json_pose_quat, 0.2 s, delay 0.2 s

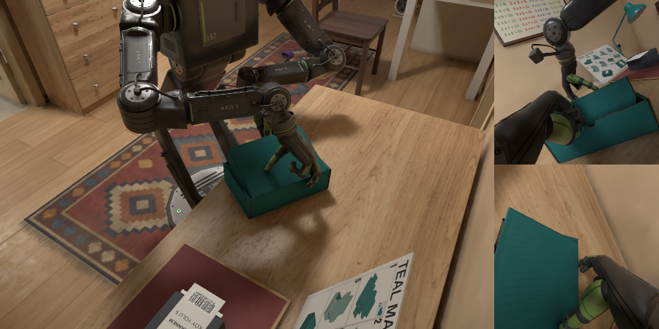R 518 -111 89, -9 -31 -95, 73 62 -27, 96, tips 13 -12 123, 25 107 123, 6 102 125, -10 40 66, -21 39 60. L 379 -58 89, 51 -27 -82, -83 9 -55, 0, tips 16 -42 123, 24 -50 125, 6 -46 124, -10 -41 60, -21 -40 55. Base. Camera 997 -627 752, -59 46 -67, 64 77 -3
{"right": {"position": [0.518, -0.111, 0.089], "rotation": [0.025, 0.401, 0.901, -0.163], "gripper": 0.096, "thumb": [0.013, -0.012, 0.123], "index": [0.025, 0.107, 0.123], "middle": [0.006, 0.102, 0.125], "ring": [-0.010, 0.040, 0.066], "little": [-0.021, 0.039, 0.060]}, "left": {"position": [0.379, -0.058, 0.089], "rotation": [0.111, -0.614, 0.729, -0.281], "gripper": 0.000, "thumb": [0.016, -0.042, 0.123], "index": [0.024, -0.050, 0.125], "middle": [0.006, -0.046, 0.124], "ring": [-0.010, -0.041, 0.060], "little": [-0.021, -0.040, 0.055]}, "base": [0.000, 0.000, 0.000]}

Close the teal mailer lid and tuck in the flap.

{"right": {"position": [0.517, -0.112, 0.083], "rotation": [0.034, 0.404, 0.903, -0.138], "gripper": 0.086, "thumb": [0.018, -0.006, 0.124], "index": [0.025, 0.107, 0.124], "middle": [0.006, 0.103, 0.125], "ring": [-0.010, 0.041, 0.065]}, "left": {"thumb": [0.016, -0.043, 0.122], "index": [0.024, -0.048, 0.124], "middle": [0.006, -0.048, 0.124], "ring": [-0.010, -0.041, 0.061], "little": [-0.021, -0.040, 0.054]}}
